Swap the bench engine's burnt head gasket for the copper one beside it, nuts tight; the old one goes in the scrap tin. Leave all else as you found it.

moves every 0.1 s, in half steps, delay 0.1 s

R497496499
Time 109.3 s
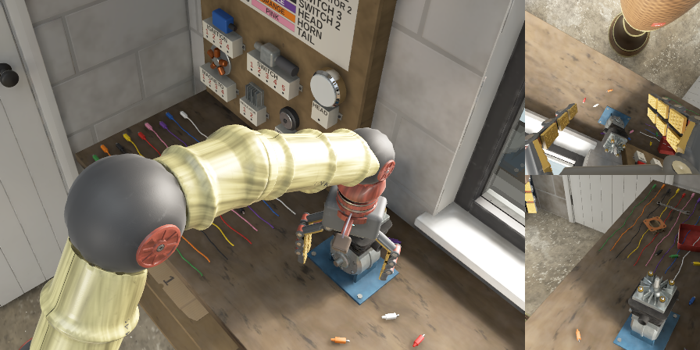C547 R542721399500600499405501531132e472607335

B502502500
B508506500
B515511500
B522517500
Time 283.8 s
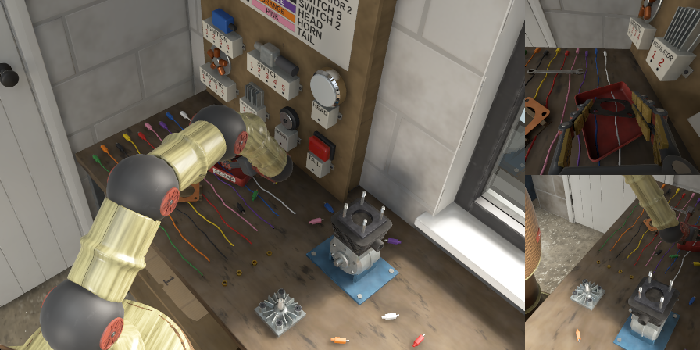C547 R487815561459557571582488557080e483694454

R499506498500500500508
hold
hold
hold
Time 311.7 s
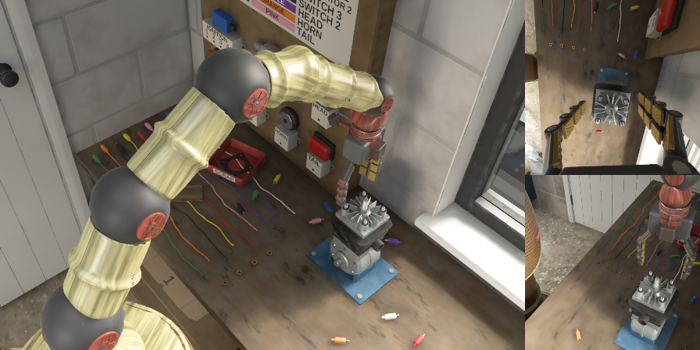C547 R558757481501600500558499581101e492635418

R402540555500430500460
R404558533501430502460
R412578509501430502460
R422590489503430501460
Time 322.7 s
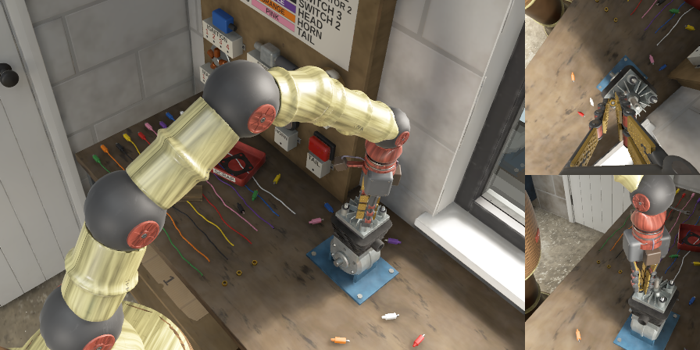C547 R566763461499600500517500599012e496635410

R497498499500618500500
R499498498500618500500
R499498498500616500500
R499498496500616500500
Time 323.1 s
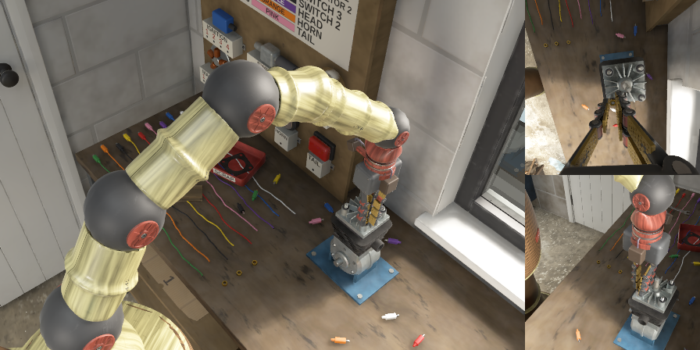C547 R566763461499600500587501550012e496635410

R499498496500616500500
R499498496500618500500
R499498496498610501510
R499498496498570501508
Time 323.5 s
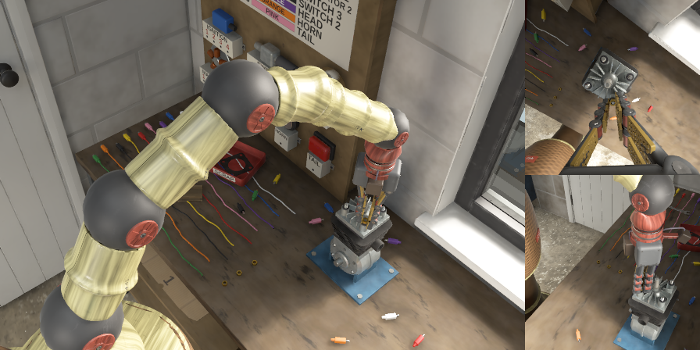C547 R566763462500600501594501466012e495635410

R499498496500528500500
hold
R499498496499490498500
R496498499499448498500
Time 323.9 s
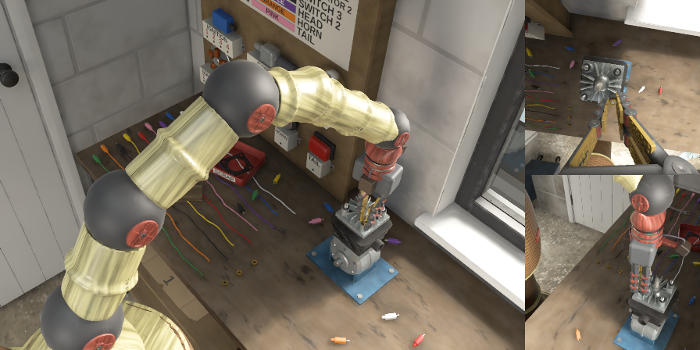C547 R566763461499600501579501438017e496635410

R494496500499406498500
R496496499499388498500
R497496499500386500500
R499496498502386499500
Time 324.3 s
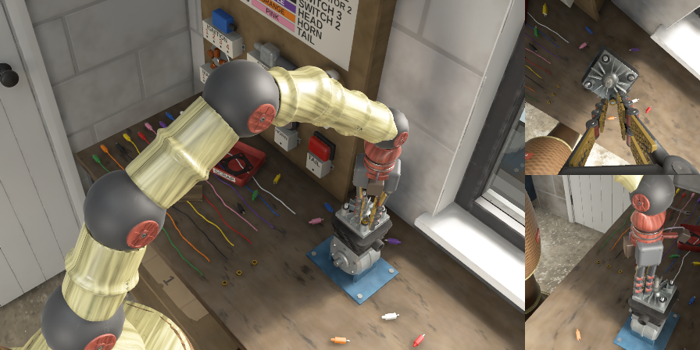C547 R566763462500600500600500492020e495635410

R499496498502384499500
R497496497499384498500
R496496499499386498500
R496496499502386499500
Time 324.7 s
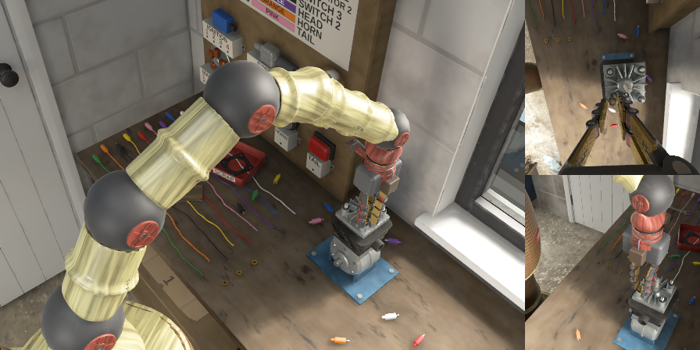C547 R566763461500600500570500571020e495635410

R497496499502384499500
R499496496499384498500
R499496498499384498500
R497496499500384500500
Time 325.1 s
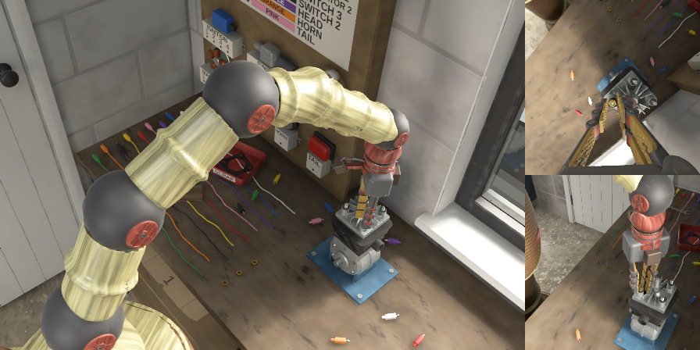C547 R566763461500600500490500600020e495635410

R497496499500386500500
R497496499501386497500
R497496499501384497500
R497496497501384497500
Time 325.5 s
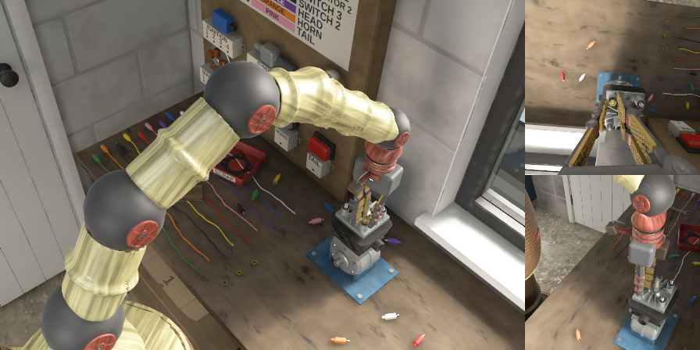C547 R566763462500600500418500557020e495635410

R497496499500384500500
R497496499500386500500
R497496499501386497500
R497496497501384497500
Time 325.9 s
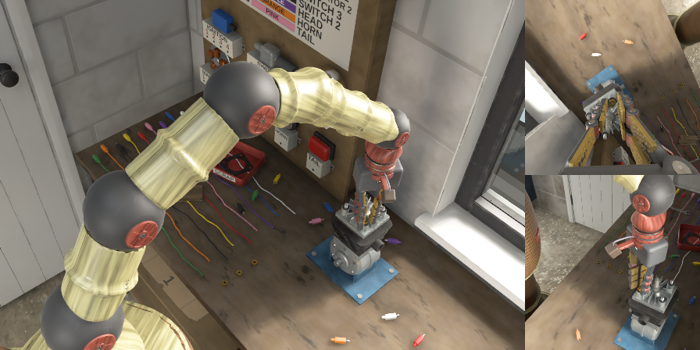C547 R566763462499600500404499473020e496635410

R495496498499384498487
R497496499499386498500
R497496499502394499500
R497496499502432499500
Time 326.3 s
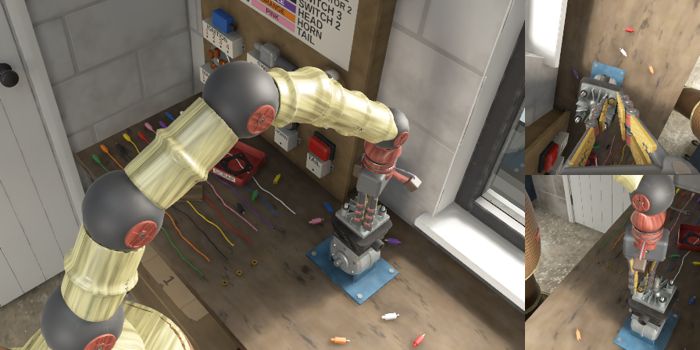C547 R566763461500600500458500409020e495635410

hold
Re510502511
hold
hold
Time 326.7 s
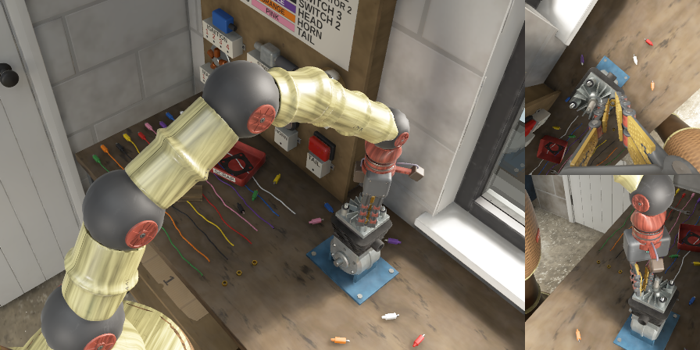C547 R566763462500600501487501401012e495635410

hold
R496496495498548501500
R496496495498596501500
R496496495499616503500
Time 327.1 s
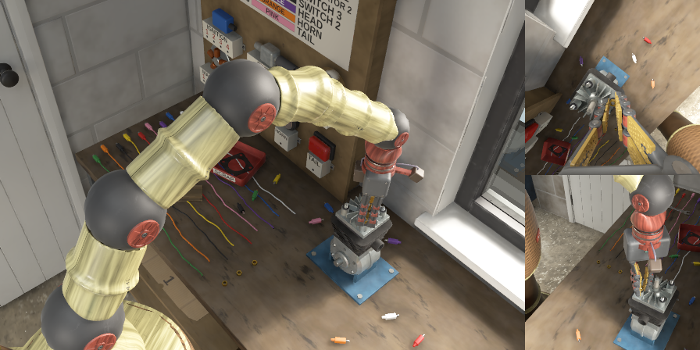C547 R566763462500600501474501404012e495635410

R497496497499618503500
R495496498499618503500
R495496498498616501500
R495496498499616503500
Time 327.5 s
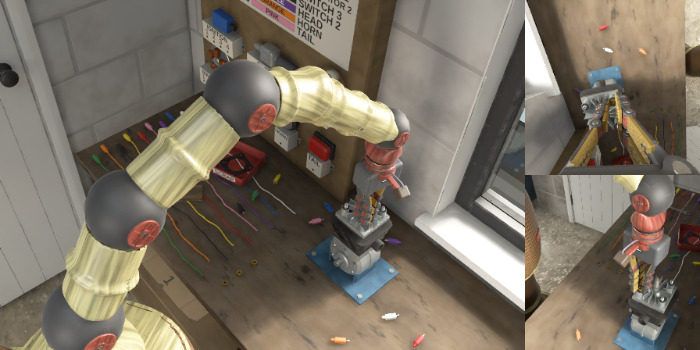C547 R566763462500600500409500458012e495635410

R495496498501616502500
R495496498501616502500
R495496498501616502500
R496496499501616502500
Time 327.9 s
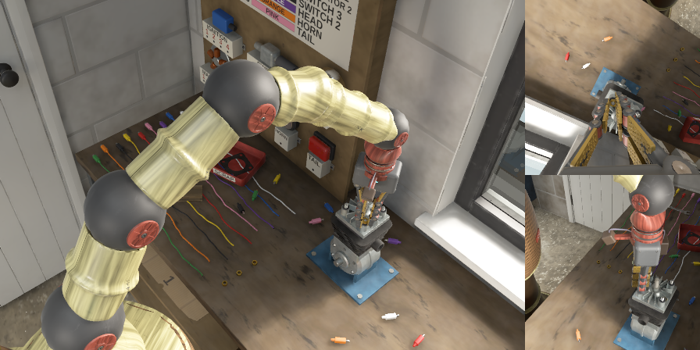C547 R566763461500600500409500542012e495635410

R496496499501616502500
R497496499501614502500
R497496499501614502500
R497496499501616502500
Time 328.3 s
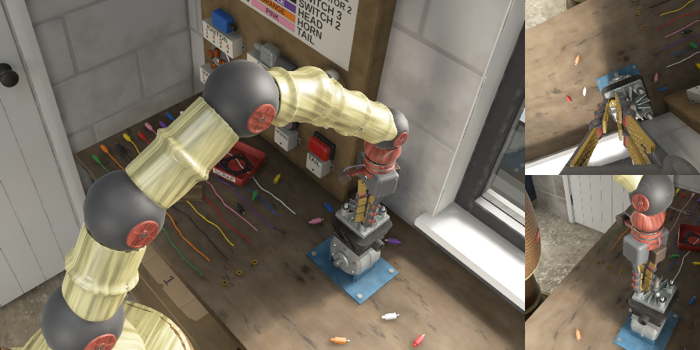C547 R566763461500600500474500597012e495635410

R497496499501616502500
R497496499500616500500
R497496499500616500500
R497496499500614500500
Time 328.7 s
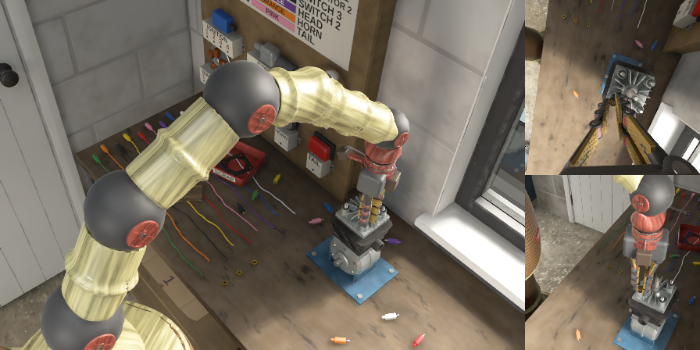C547 R566763461500600500558500582012e495635410

R499496498500614500500
R499496498500616500500
R499496498500616500500
R499496498501616502500
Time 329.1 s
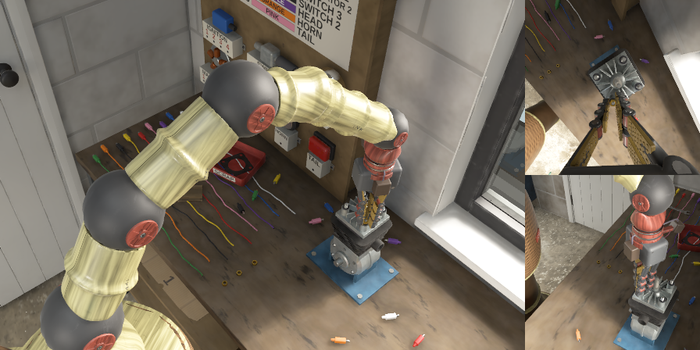C547 R565763462500600500600500508012e495635410

R499496496501608502510
R499496496500568500508
R499496496499526498500
hold
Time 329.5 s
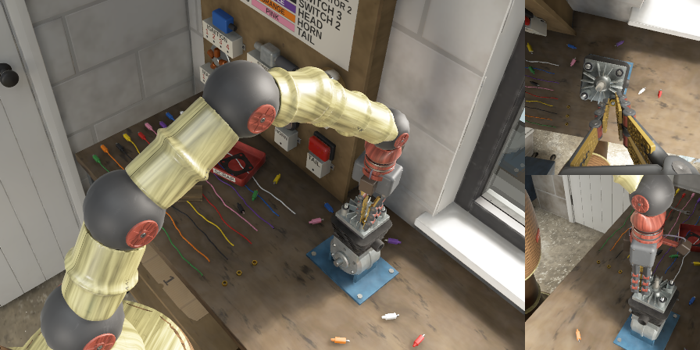C547 R566763462500600501580501440012e495635410

R499496496498488501500
R497496499500448500500
R496496499499406498500
R496496499499388498500
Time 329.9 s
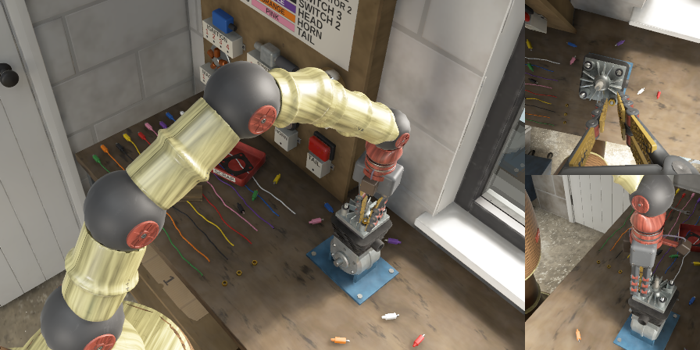C547 R566763461499600500588501452020e496635410

R496496499502386499500
R497496499502384499500
R499496496501384497500
R497496499499384498500
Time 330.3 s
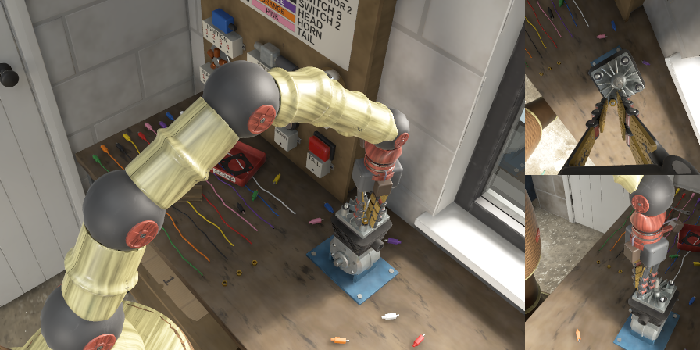C547 R566763462500600500594500535020e495635410

R497496499499384498500
R497496499500386500500
R497496497500386500500
R497496499502384499500
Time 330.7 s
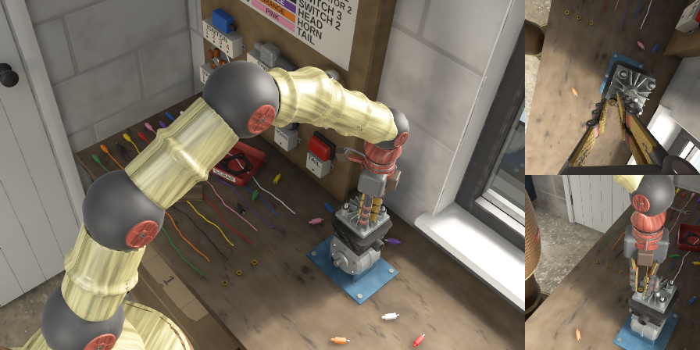C547 R566763462500600500523500597020e495635410

R497496499501384497500
R497496497501386497500
R497496497499386498500
R497496499499384498500
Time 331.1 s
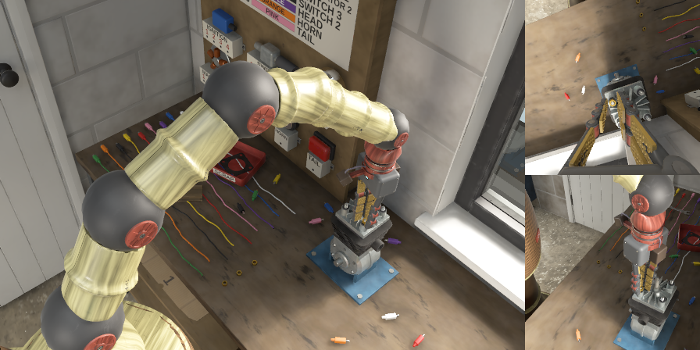C547 R566763461500600501449500586020e495635410

R497498499500384500500
R497498499500384500500
R497496499501384497500
R496496499501386497500
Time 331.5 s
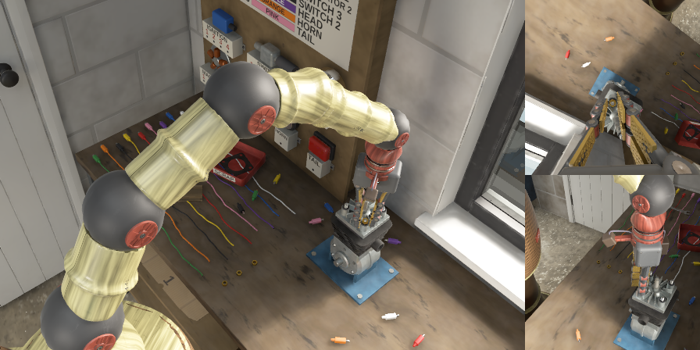C547 R566764462499600500401499516020e495636410

R495496498499386498500
R497496497499384498500
R497496499500384500487
R497496499500386500500
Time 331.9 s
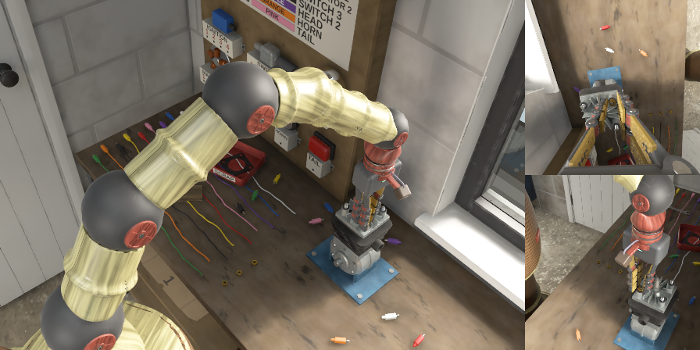C547 R566763461500600500424500435020e495635410

R497496499502394499500
R497496499502432499500
R497496497
hold
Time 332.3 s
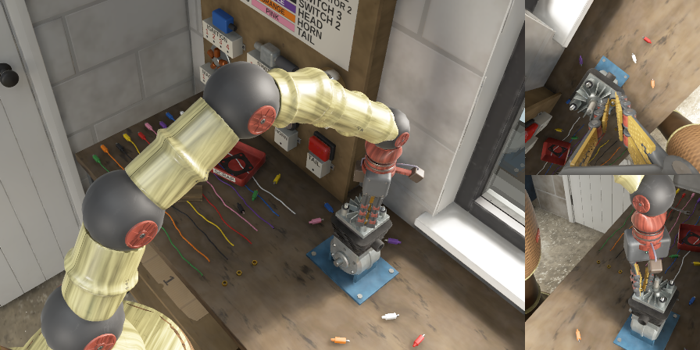C547 R566763462500600500486500401013e495636410

hold
hold
hold
R496496495498548501500
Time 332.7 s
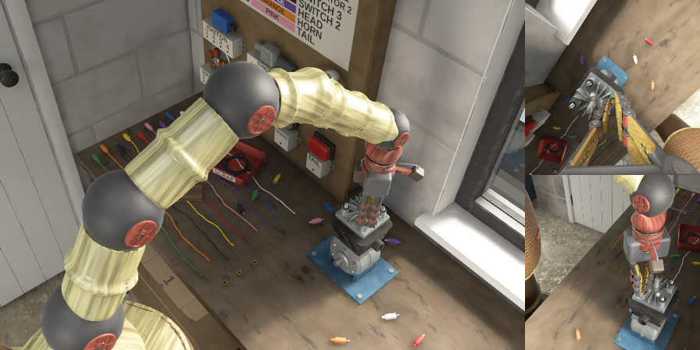C547 R566763462500600501487501401012e495635410

R496496495498596501500
R496496495498616501500
R496496495498618501500
R495496498499618503500
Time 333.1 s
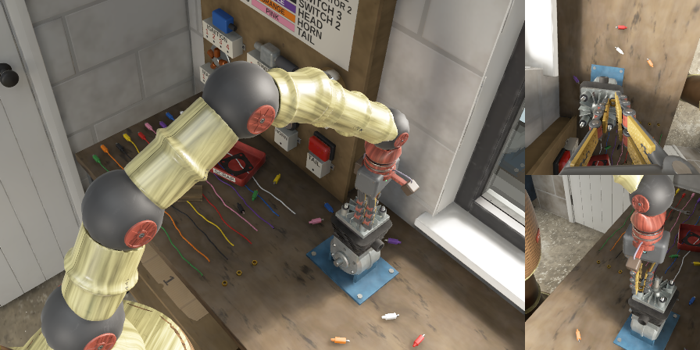C547 R566763462500600501428501431012e495635410

R495496498499618503500
R495496498499618503500
R495496498501616502500
R495496498501616502500
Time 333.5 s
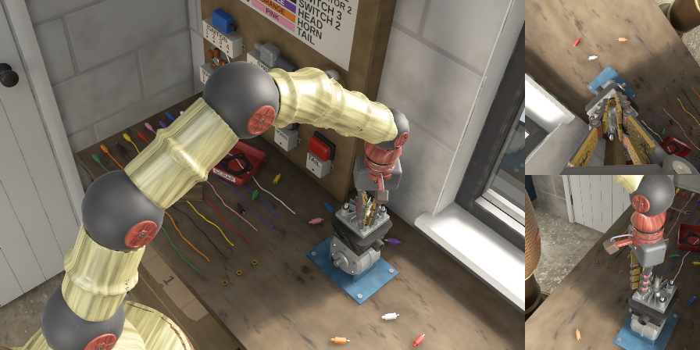C547 R566764462500600500402500521012e495635410

R495496498501618502500
R496496499499618503500
R496496499501618502500
R496496499501618502500
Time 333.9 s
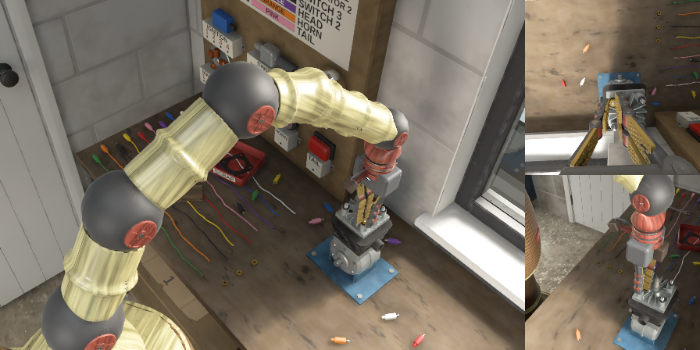C547 R566764461500600500444500583012e495635410

R497496499501616502500
R497496499501614502500
R497496499501614502500
R497496499500616500500
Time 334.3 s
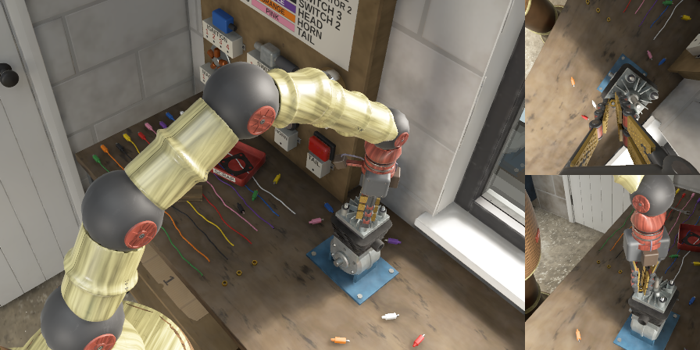C547 R566764461500600500528500596012e495636410

R497496499500616500500
R497496499500616500500
R499496498500616500500
R499496498500614500500
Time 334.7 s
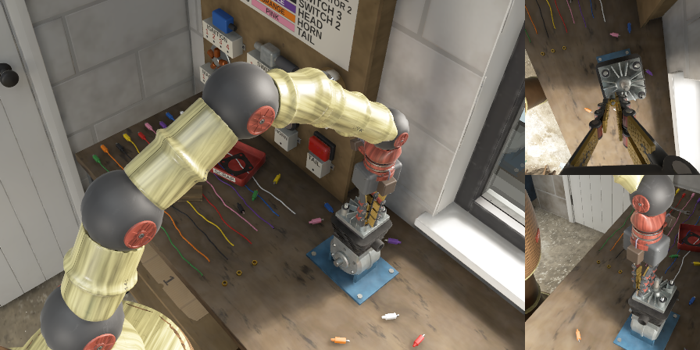C547 R565764462500600500592500540012e495636410

R499496498500614500500
R499496498500616500500
R499496498500608500510
R499496496500568500508
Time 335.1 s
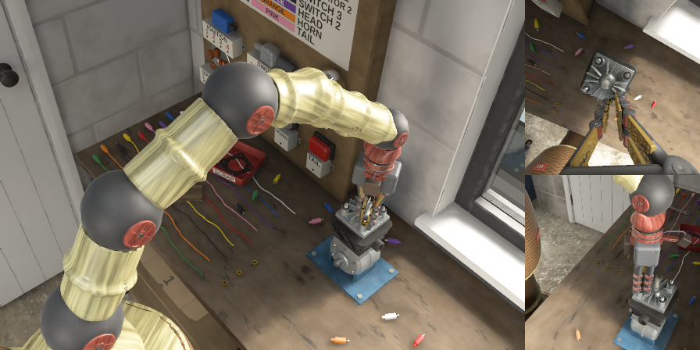C547 R566764462500600501585500448012e495636410

R499496496500526500500
hold
R499496496500490500500
R497496497500448500500
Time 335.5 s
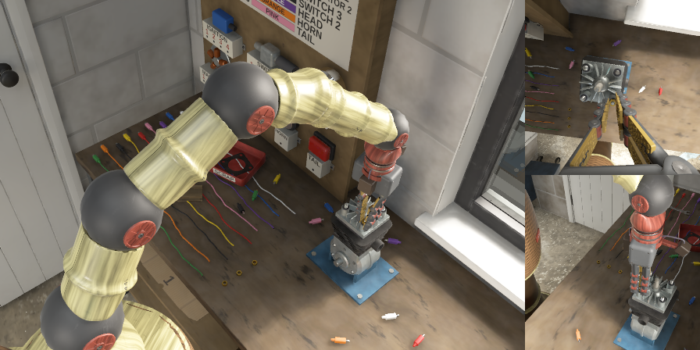C547 R566764462500600501579501439017e495636410

R496496499499406498500
R496496499499388498500
R496496499499384498500
R497496499501384497500
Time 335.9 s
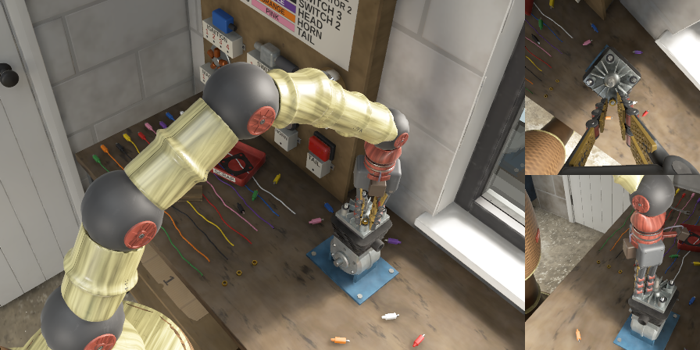C547 R566764461500600500600500503020e495636410

R499496498502384499500
R499496496500386500500
R497496499499386498500
R496496499499384498500
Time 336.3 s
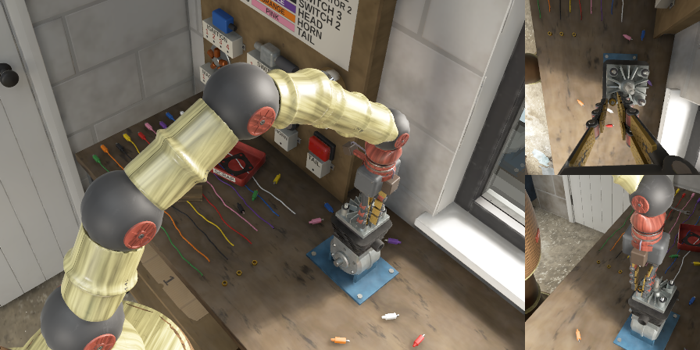C547 R566764461500600500562500578020e495636410

R496496499500384500500
R497496499502384499500
R499496498502384499500
R499496496499386498500
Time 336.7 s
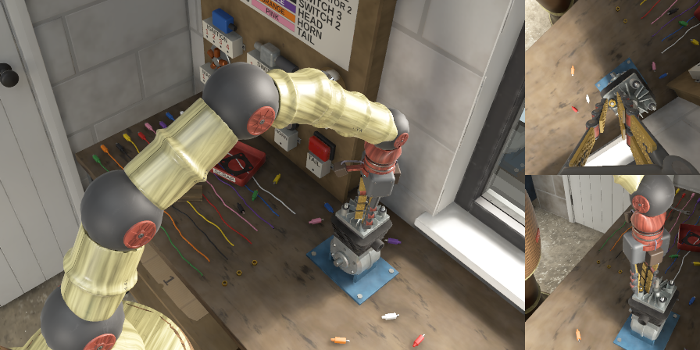C547 R566764462500600500479499598020e495636410

R497496497499386498500
R496496499501384497500
R497496499502384499500
R497496499500384500500
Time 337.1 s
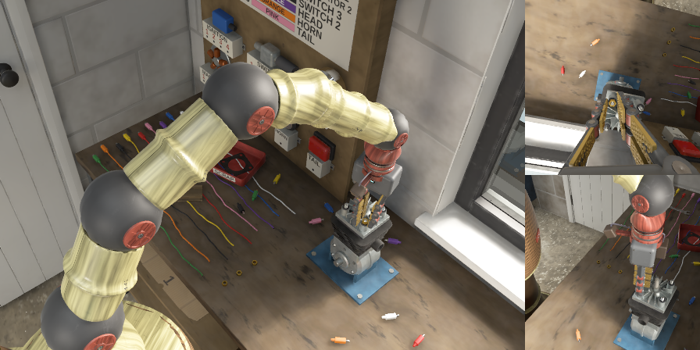C547 R566764462500600500412500547020e495636410

R497496499499386498500
R497496499501386497500
R497496499501384497500
R497496497499384498500
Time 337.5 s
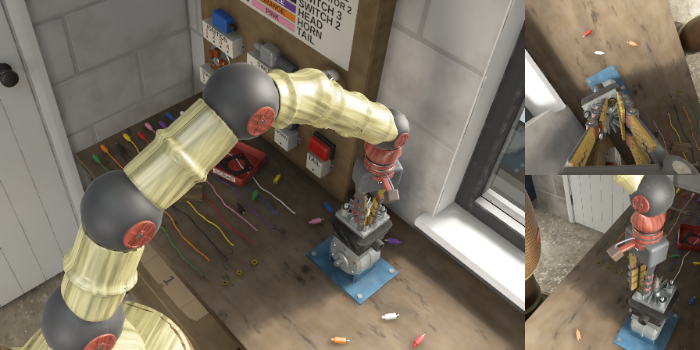C547 R566764462500600500407500463020e495636410

R497496497499384498487
R497496499500386500500
R497496499502394499500
R497496499502432499500
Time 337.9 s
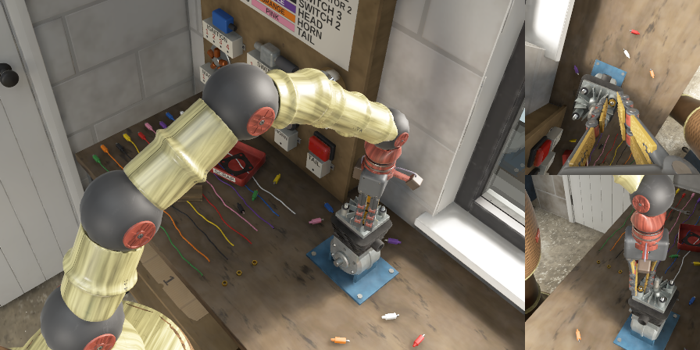C547 R566764462500600500468500405020e495636410

hold
hold
hold
hold
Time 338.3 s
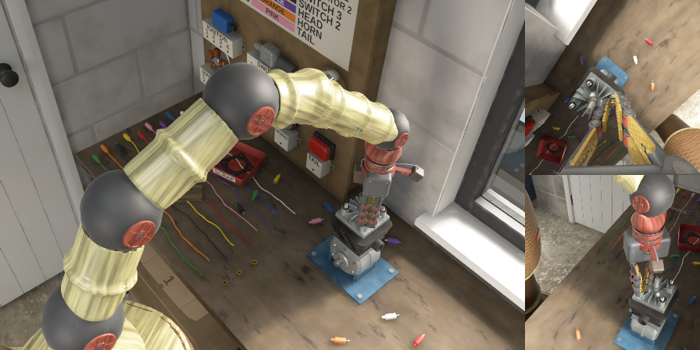C547 R566764462500600501487501401012e495636410

hold
R496496495498548501500
R496496495498596501500
R496496495498616501500
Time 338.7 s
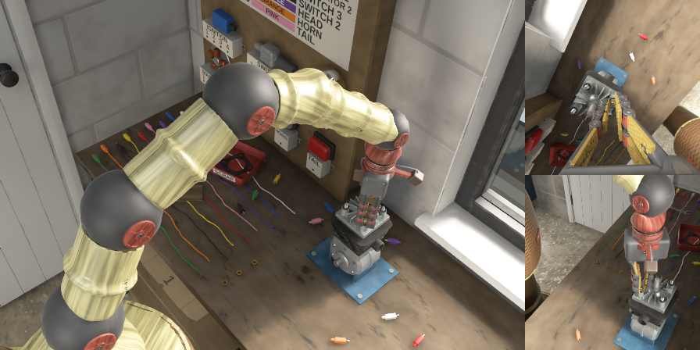C547 R566764462500600501464501407012e495636410

R496496495499618503500
R495496498499618503500
R495496498499616503500
R495496498499616503500
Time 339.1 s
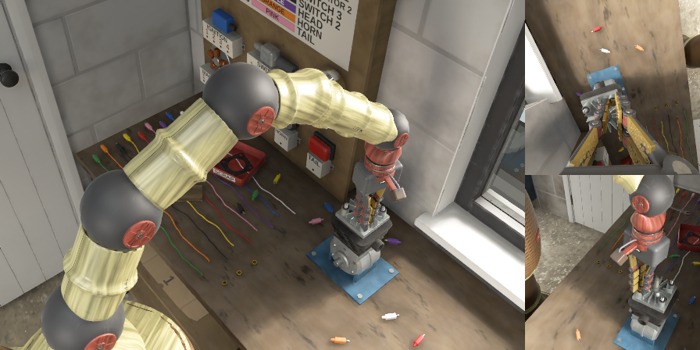C547 R566764462500600500405500468012e495636410

R495496498501618502500
R495496498501618502500
R495496498499616503500
R496496499499616503500
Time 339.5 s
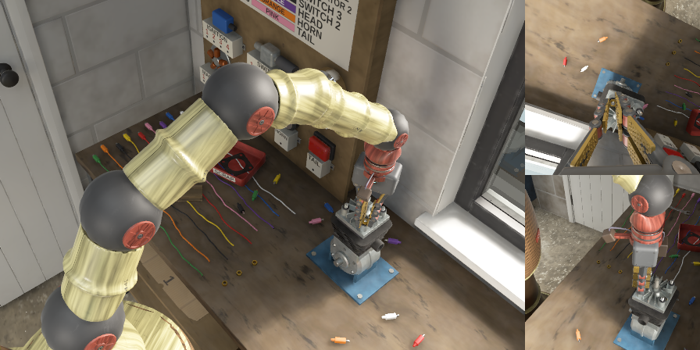C547 R566764461500600500414500552012e495636410

R496496499501618502500
R496496499501616502500
R497496499501616502500
R497496499501616502500
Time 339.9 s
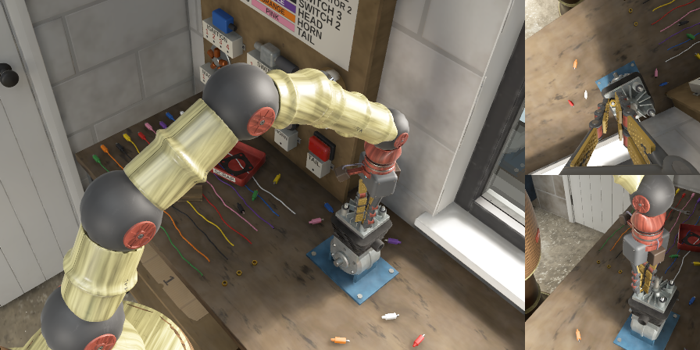C547 R566764461500600500485500599012e495636410

R497496499500614500500
R497496499500614500500
R497496499500616500500
R497496499500616500500
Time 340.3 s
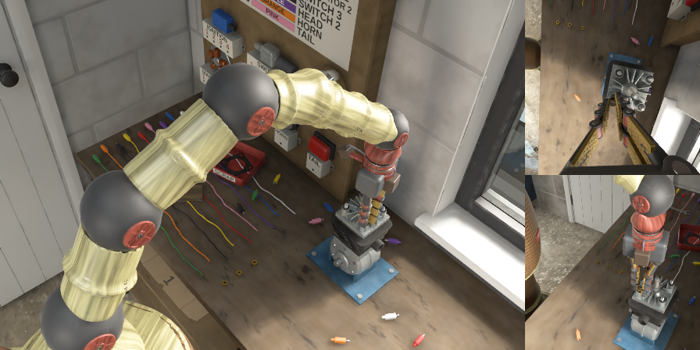C547 R566764461500600500574500567012e495636410

R499496498500616500500
R499496498500616500500
R499496498500614500500
R499496498500614500500
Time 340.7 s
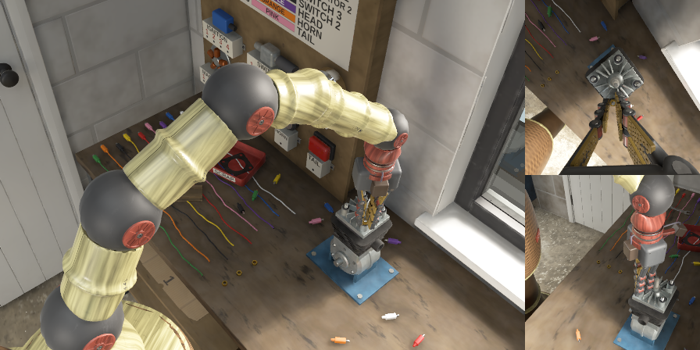C547 R565764462500600500600500497012e495636410

R499496496500608500510
R499496496500570500508
R499496496500528500500
R499496496500504500500
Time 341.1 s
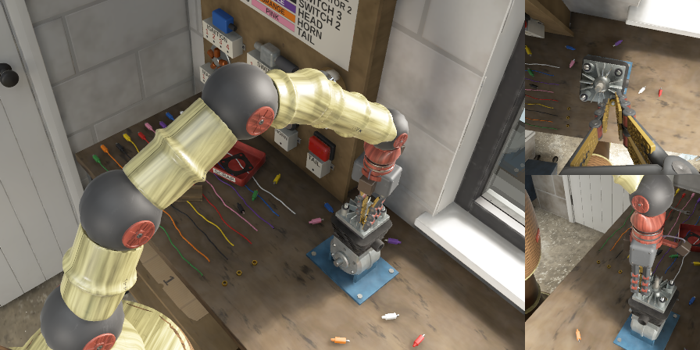C547 R566764462500600501579500438012e495636410

R497496499500488500500
R496496501500448500500
R497496503499408498500
R497496503499390498500
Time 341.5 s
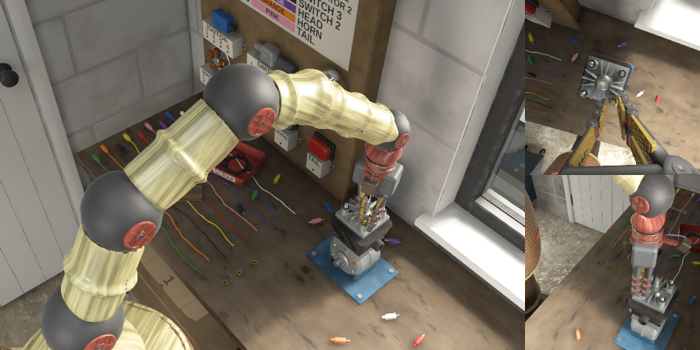C547 R566764462500600500595500470020e495636410

R494496500499386498500
R495496498502386499500
R494496496502388499500
R494496496499388498500
